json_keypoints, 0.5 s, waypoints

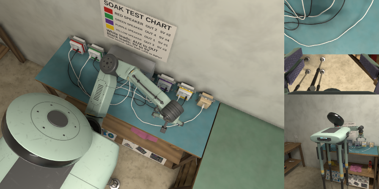R 488 -296 199, 21 -1 -98, 2 -100 1, 120. Base. Camera 87 -270 1225, 41 13 -90, 44 -90 7
{"arm": {"points": [462.9, -295.1, 315.8, 487.0, -225.9, 197.8, 489.3, -365.8, 199.2]}, "base": [0.0, 0.0, 0.000]}

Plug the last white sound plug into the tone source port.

{"arm": {"points": [454.0, -286.1, 318.4, 477.1, -216.1, 200.7, 479.5, -355.9, 201.1]}, "base": [0.1, -0.5, 0.000]}
